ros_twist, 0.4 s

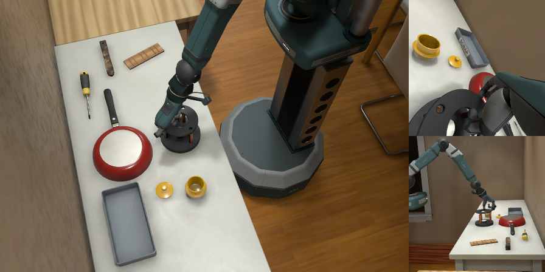R 602 176 93, -5 -9 -99, 92 37 -8, 13, tips 18 27 108, 17 69 107, 5 40 64. Base. Camera 793 875 1293, -21 -46 -87, -92 39 2

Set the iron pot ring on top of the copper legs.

twist: {linear: {x: 0.001, y: -0.001, z: -0.026}, angular: {x: 0.00, y: -0.01, z: -0.02}}
gripper: {position: 0.000}
thumb: {thumb_x: 0.000, thumb_y: 0.000, thumb_z: 0.000}
index: {index_x: 0.000, index_y: 0.000, index_z: 0.000}
middle: {middle_x: 0.000, middle_y: 0.000, middle_z: 0.000}
cmd_vel: {linear: {x: 0.000, y: 0.000}, angular: {z: 0.000}}
